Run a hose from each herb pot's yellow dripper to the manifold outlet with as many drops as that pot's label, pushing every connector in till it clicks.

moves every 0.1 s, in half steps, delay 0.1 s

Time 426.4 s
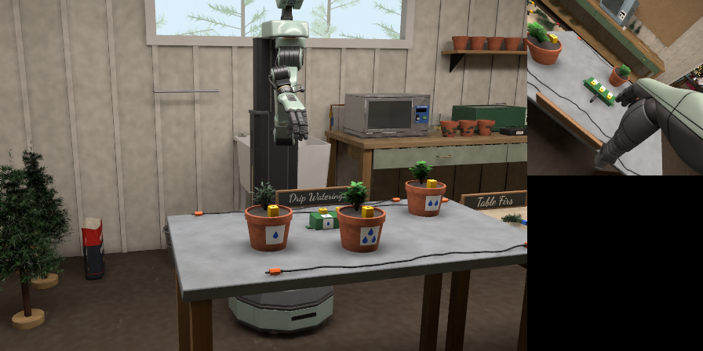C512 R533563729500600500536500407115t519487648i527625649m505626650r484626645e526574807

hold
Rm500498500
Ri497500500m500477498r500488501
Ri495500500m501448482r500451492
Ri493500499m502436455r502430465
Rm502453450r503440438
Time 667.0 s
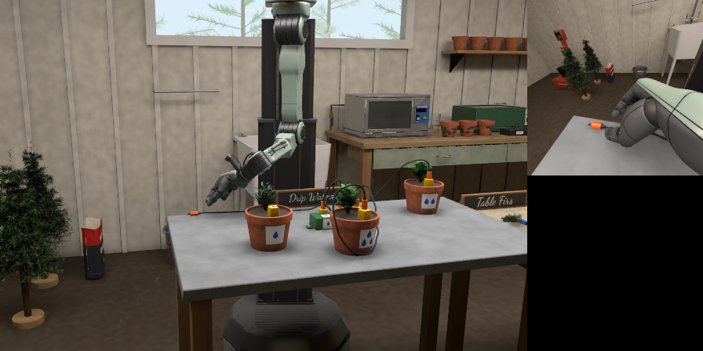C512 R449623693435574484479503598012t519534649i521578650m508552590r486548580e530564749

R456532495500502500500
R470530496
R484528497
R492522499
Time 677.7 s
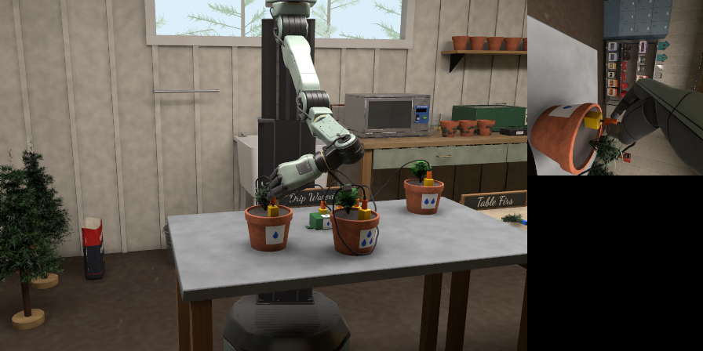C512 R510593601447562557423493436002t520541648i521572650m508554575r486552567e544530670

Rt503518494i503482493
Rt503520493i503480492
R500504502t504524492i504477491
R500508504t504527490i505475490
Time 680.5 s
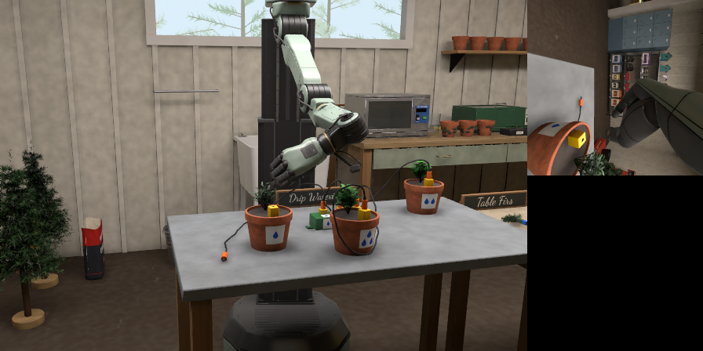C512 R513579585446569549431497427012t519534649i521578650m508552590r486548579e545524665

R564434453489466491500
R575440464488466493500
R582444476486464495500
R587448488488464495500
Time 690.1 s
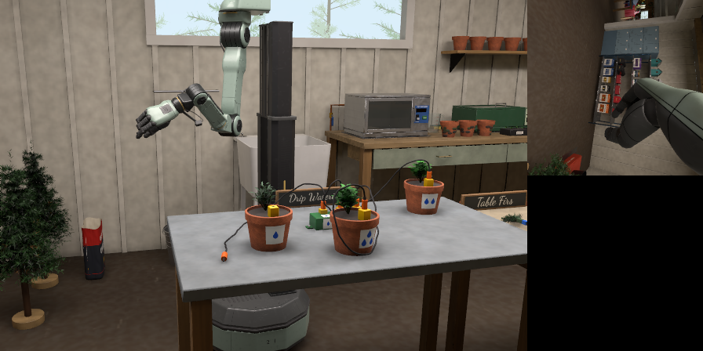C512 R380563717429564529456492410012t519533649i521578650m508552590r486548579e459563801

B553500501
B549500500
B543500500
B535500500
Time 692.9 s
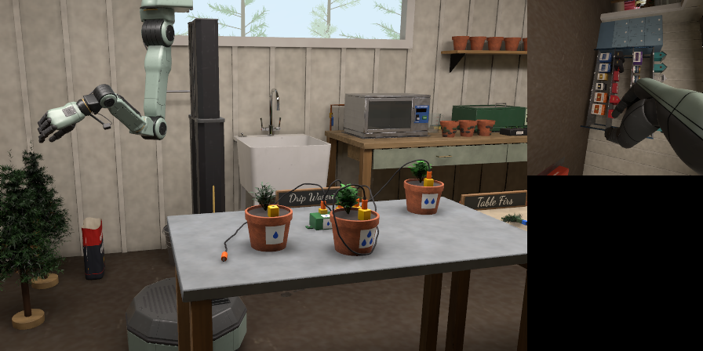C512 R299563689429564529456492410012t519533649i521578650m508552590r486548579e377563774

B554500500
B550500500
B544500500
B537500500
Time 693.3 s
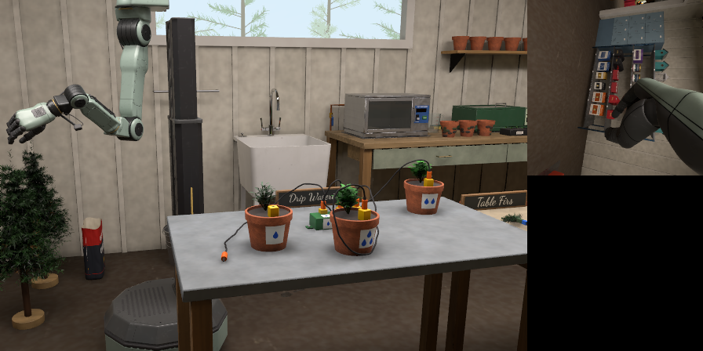C512 R277563681429564529456492410012t519533649i521578650m508552590r486548579e355563766

B529500500
B521500500
B512500500
hold
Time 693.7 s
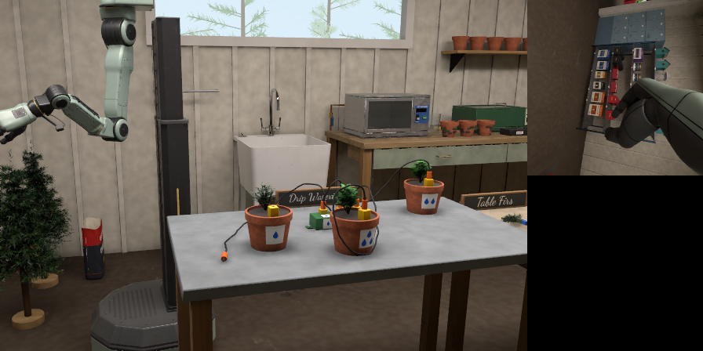C512 R264563677429564529456492410012t519533649i521578650m508552590r486548579e342563761

B503500503
B506500508
B510500514
B514500518
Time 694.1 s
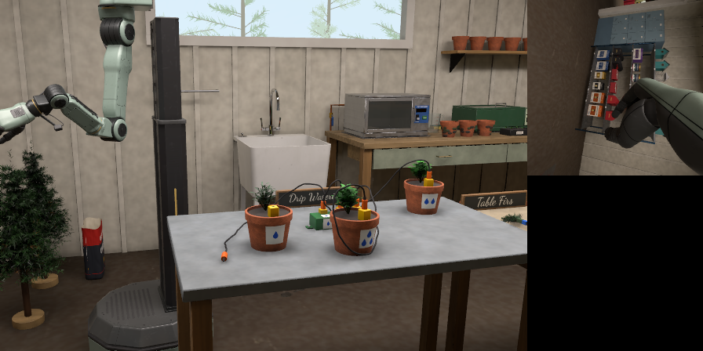C512 R264562675429564528457492410012t519533649i521578650m508552590r486548579e340563760

B518500522
R500500498 B522501527
B525501532
B528501534
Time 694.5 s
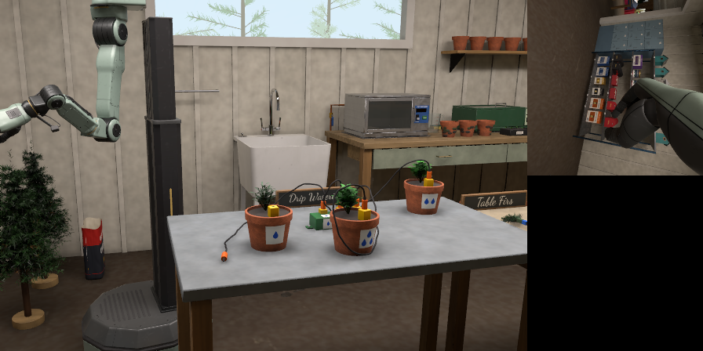C512 R264563666427564523464492407012t519533649i521578650m508552590r486548579e335563756

B531501538
B535501543
B538502547
B541502551
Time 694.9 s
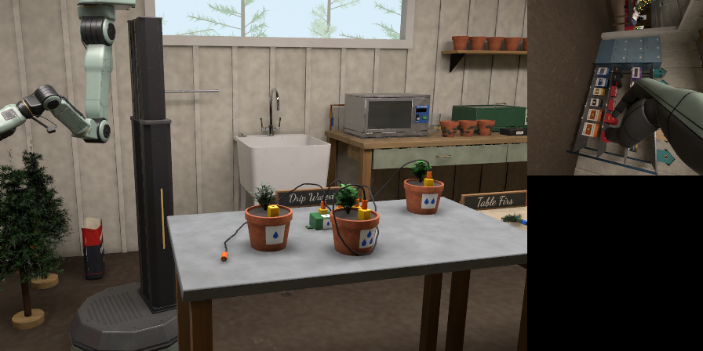C512 R266562650425564514475492404012t519533649i521578650m508552590r486548579e326563747

B543502553
B545502555
B548503559
R502500500 B550503562
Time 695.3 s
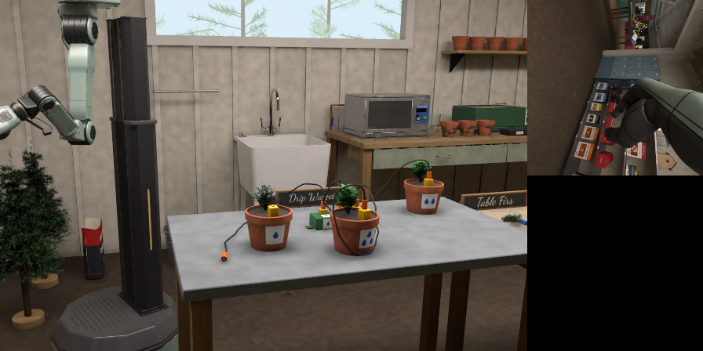C512 R272563627423564502491492401012t519533649i521578650m508552590r486548579e315563734

R502502498 B551503563
B553503564
B554504566
B555504568
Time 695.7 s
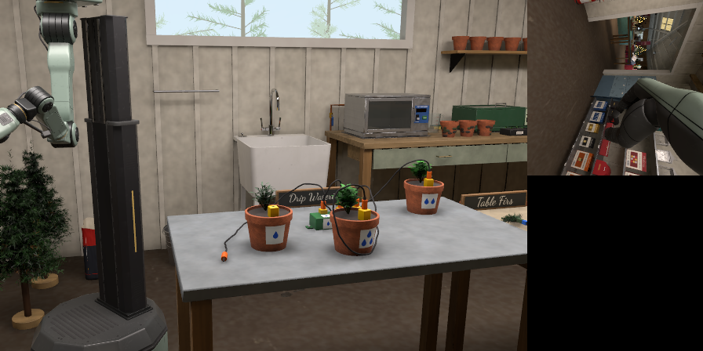C512 R284563603425564487510492401012t519533649i521578650m508552590r486548579e305563716

B556504568
B557504568
B557504569
B557504569
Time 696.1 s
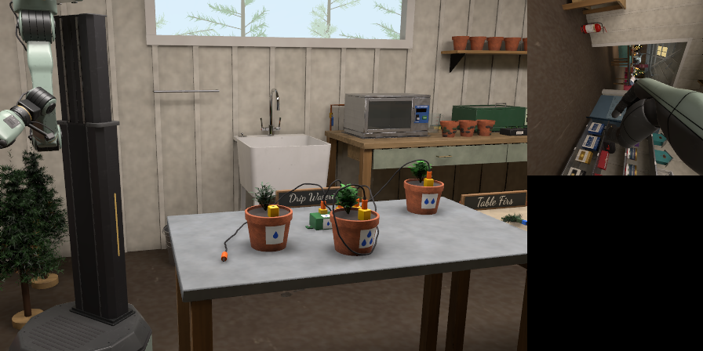C512 R302563579429564471531492405012t519533649i521578650m508552590r486548579e299563694

B556504569
B556504569
B555504567
B554504566
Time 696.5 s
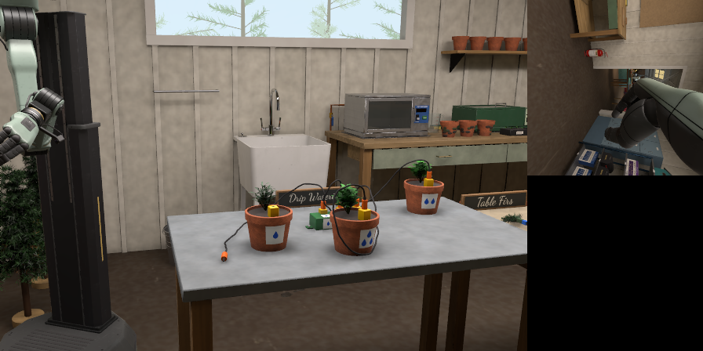C512 R325563560437564457551492414012t519533649i521578650m508552590r486548579e298563671

B553504564
B552504563
B550504560
B547504557
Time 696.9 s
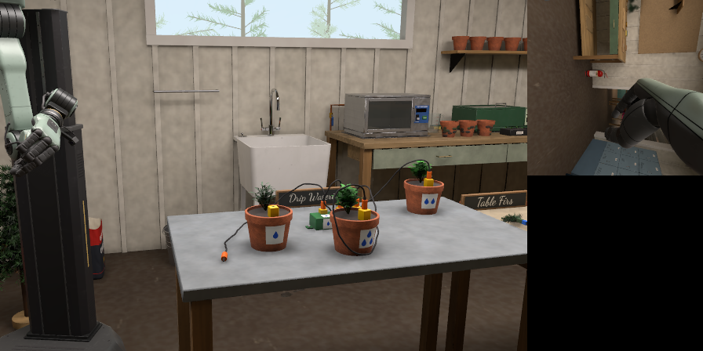C512 R351563546447564445567492426012t519533649i521578650m508552590r486548579e301563650

B545503554
B543503550
B541503547
B538502543
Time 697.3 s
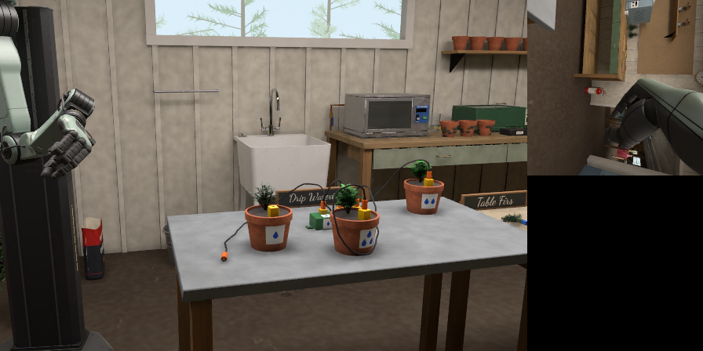C512 R374563539458564436579492439012t519533649i521578650m508552590r486548579e307563632

B535502538
R498498500 B531502536
B528502532
B525501526
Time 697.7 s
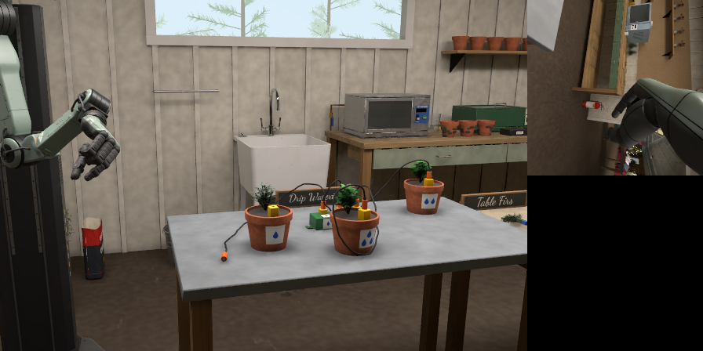C512 R394563537467564431587492451012t519533649i521578650m508552590r486548579e314563619

B522501520
B518501518
R498500500 B514501515
B511501511
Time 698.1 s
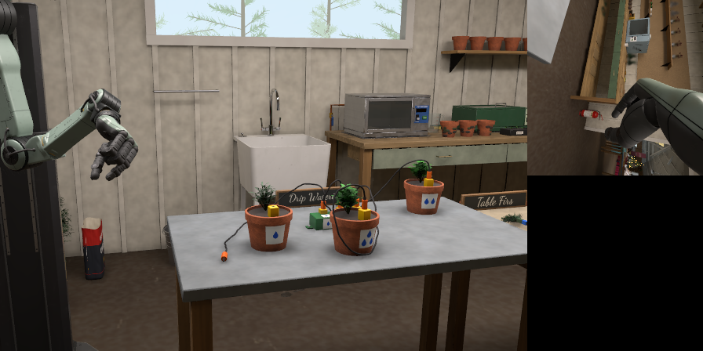C512 R405563536473564428591492458012t519533649i521578650m508552590r486548579e319563612

B507501507
B503501503
B502501505
B504501513
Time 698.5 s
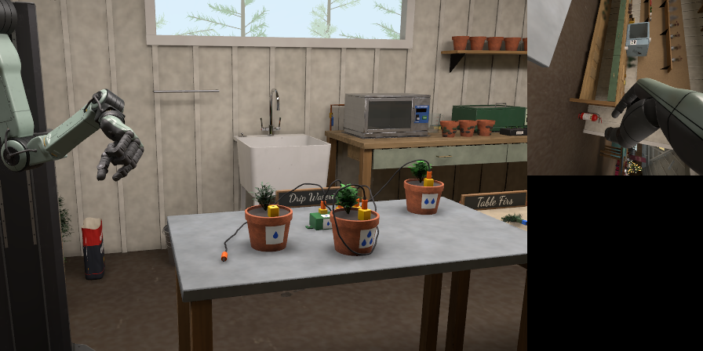C512 R408563535474564428591492460012t519533649i521578650m508552590r486548579e321563609

R500500500 B508501523
B512501531
R504502498 B516501537
B519501542
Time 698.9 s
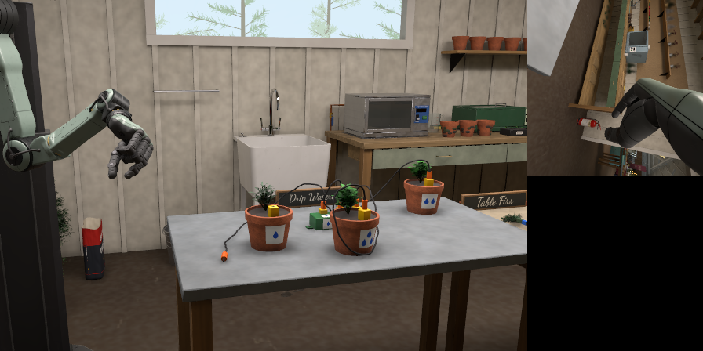C512 R416562540479564426594492467012t519533649i521578650m508552590r486548579e323563608

B521501547
B523501553
B524502556
B525502558
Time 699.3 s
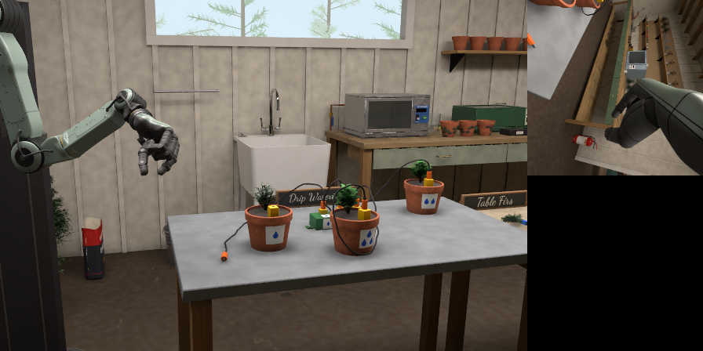C512 R434563552491564424598492482012t519533649i521578650m508552590r486548579e331563604

B525501556
R500500502 B525501554
B523501553
B521501550
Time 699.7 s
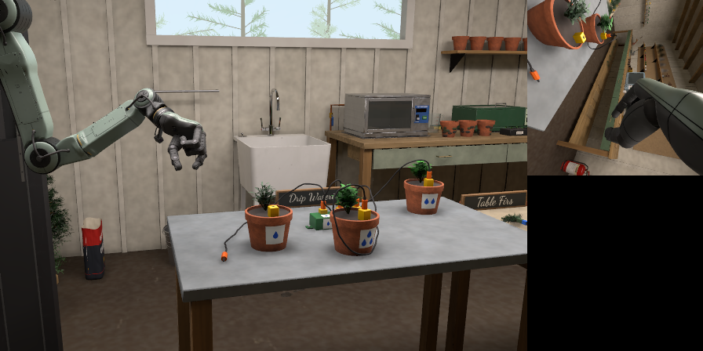C512 R452563570506564424600492501012t519533649i521578650m508552590r486548579e342563602

R500500500 B519501544
B516501538
B512500530
R498498498 B509500522
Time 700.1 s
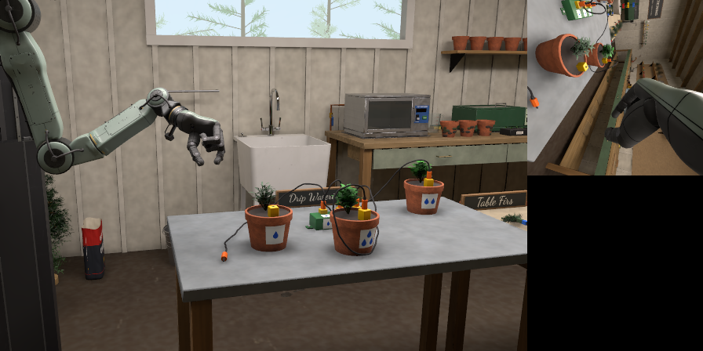C512 R464563586517564425598492516012t519533649i521578650m508552590r486548579e350563601

B505500515
R498498498
hold
R498500500
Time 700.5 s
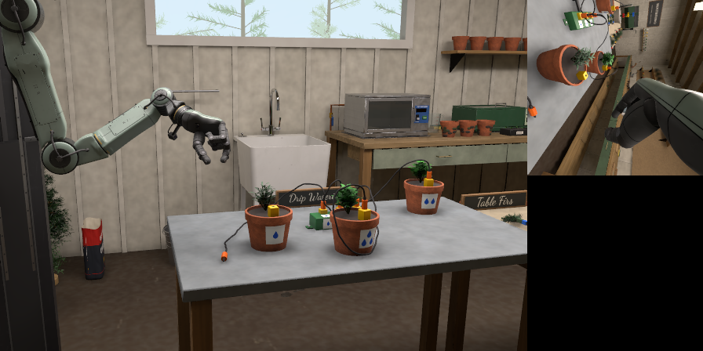C512 R467563590520564426598492520012t519533649i521578650m508552590r486548579e352563601

hold
hold
hold
hold
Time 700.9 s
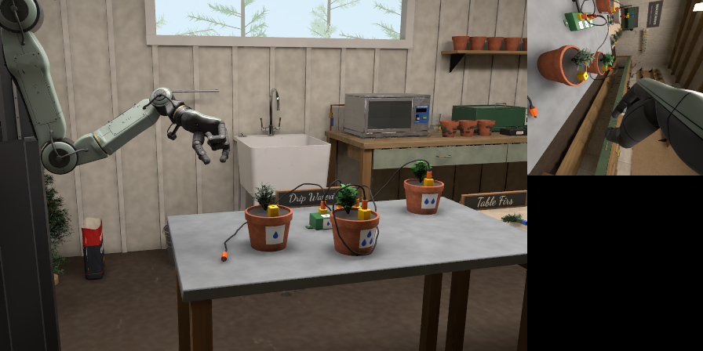C512 R466563591520564426598492520012t519533649i521578650m508552590r486548579e352563601

hold
R500514500500502500500
R502532500500506500500
R502556500500512500500
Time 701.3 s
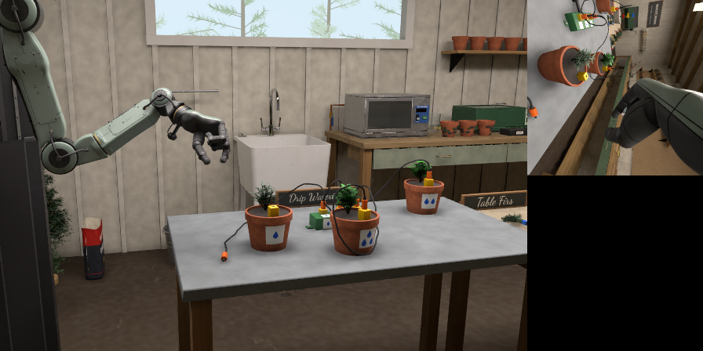C512 R466564591520564426598492520012t519533649i521578650m508552590r486548579e352563601

R504578500500518500500
R504596500500520500500
R504604500500520500500
R504602500500518500500
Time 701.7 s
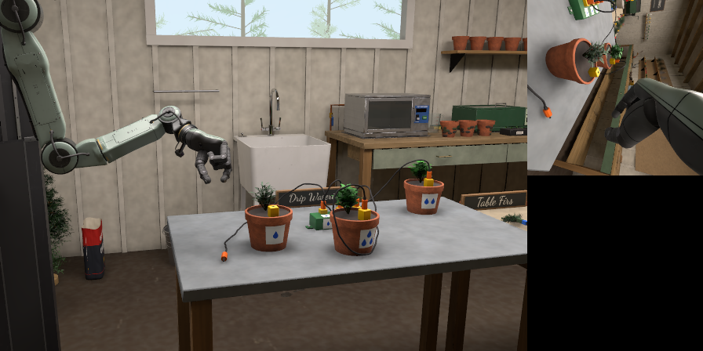C512 R467580591511564424599492507012t519533649i521578650m508552590r486548579e352563602

R506596500500514500500
R508590501
R508584499
R508574499
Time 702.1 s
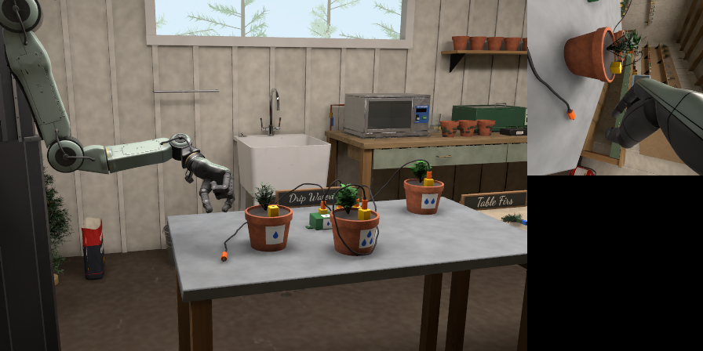C512 R468602591502564423600492496012t519533649i521578650m508552590r486548579e355562603

R508564499502500498500
R506546500
R504528500
R502514500
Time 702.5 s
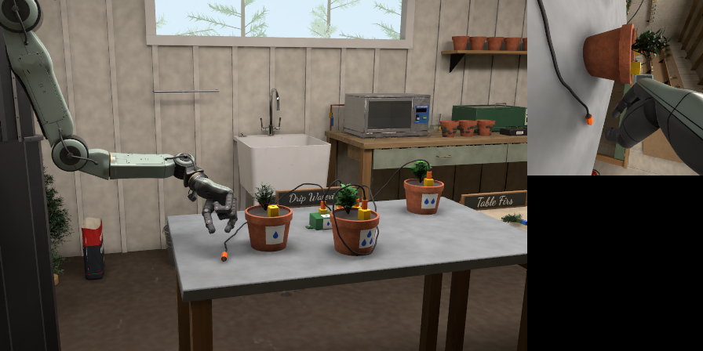C512 R469616590502564423600492496012t519533649i521578650m508552590r486548579e358561604

hold
hold
hold
hold
R502512494
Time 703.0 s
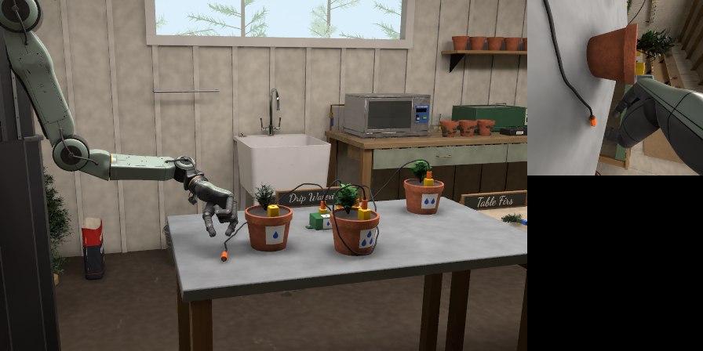C512 R470617590502564423600492496012t519533649i521578650m508552590r486548579e358561604

R507526488
R511542483500498500500
R514552479
R509552483
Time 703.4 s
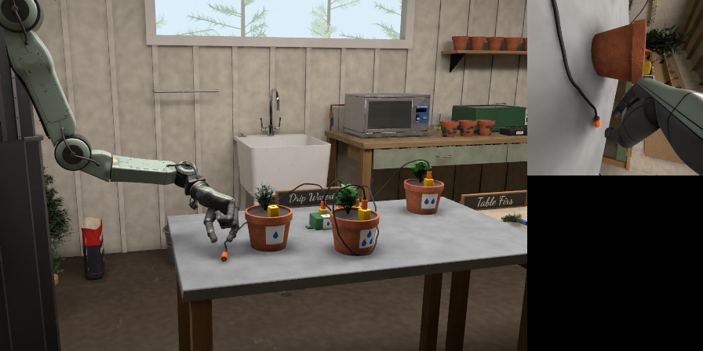C512 R471623588503564423600492497013t519533649i521578650m508552590r486548579e361560604

R505542488
R500528494
R498516498
R500508500
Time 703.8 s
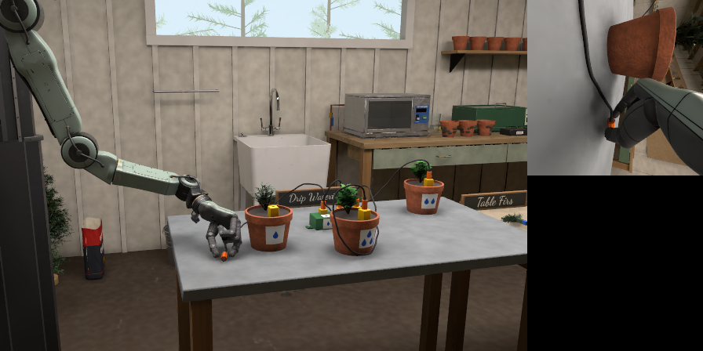C512 R472632585503564423600492497013t519533649i521578650m508552590r486548579e365559605

hold
hold
Rt503500501
Rt503502500i500498500
R500502494t502506500i500495500
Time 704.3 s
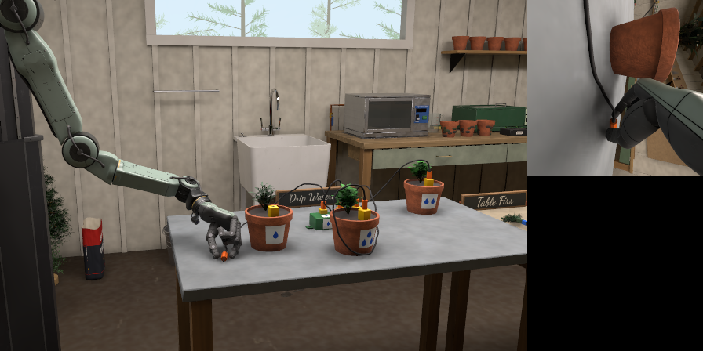C512 R473633585503564423600492497013t517533648i521578650m508552590r486548579e366559605

R501502492
Rt502505500i500495500
R500502498t502504500i500495500
Rt502505500i500495500
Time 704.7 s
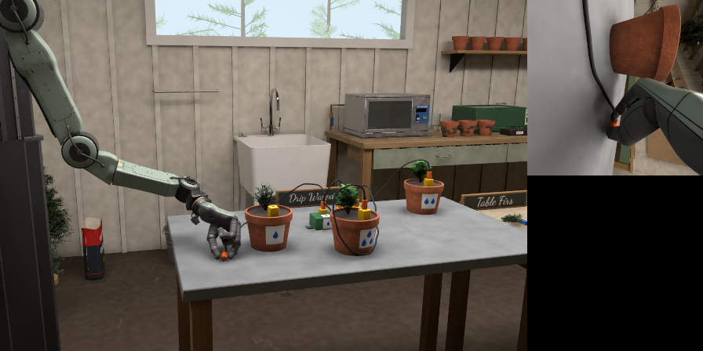C512 R473633585503564423600492497006t517538649i521574650m508552590r486548579e365559605

Rt503504499i501496499
Rt503512497i502488496m500500497r500500498
Rt504520493i503480492m500499496r500500496
Rt505525491i505476490
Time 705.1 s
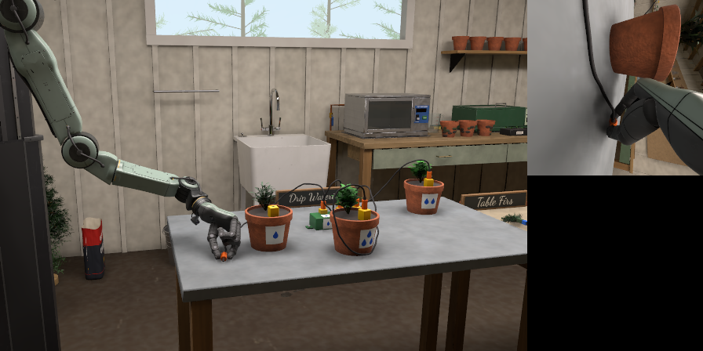C512 R473633584503564423600492497003t517539649i521571650m508552589r486548579e365559605

Rt505526490i505475489m500500496r500500496
Rt505527490i505473489m500500496r500500497
R496508502m500500496r500500497
R498506500m500500496r500501497
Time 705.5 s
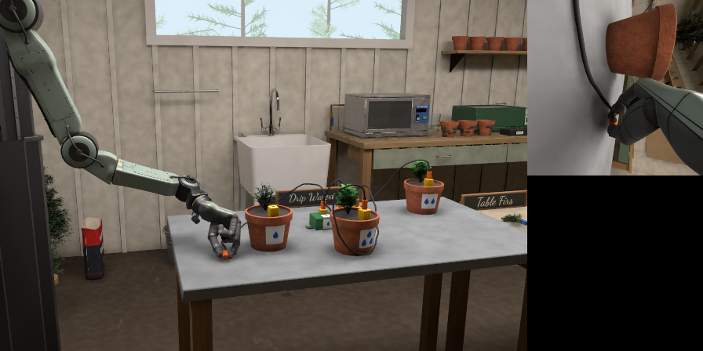C512 R473632584504564423600491497000t516542647i526570650m508552584r486548574e365559605

R502494500t506519494i504479492m500500496r500501497
R498490500t505512497i503486495m500500496r500501497
R496484500t504511497i502487495m500500497r500501497
R494478500m500501498
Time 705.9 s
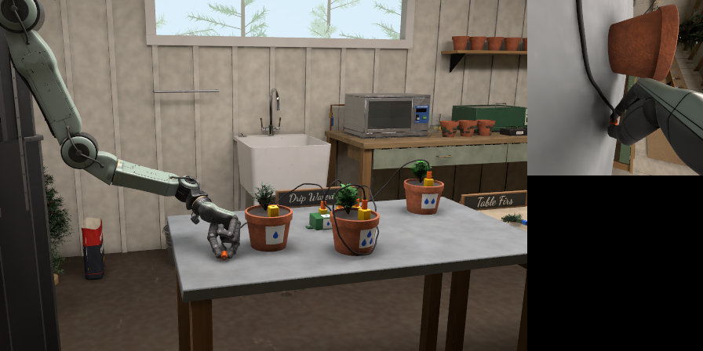C512 R473632584503564423600492497001t516540648i522570650m508552579r486550570e365559604

R496476496i502488496m500501498r500501498
R501474492504498500500t502513496m500502499r500502499
R505464484512498501500
R506454478518498501500
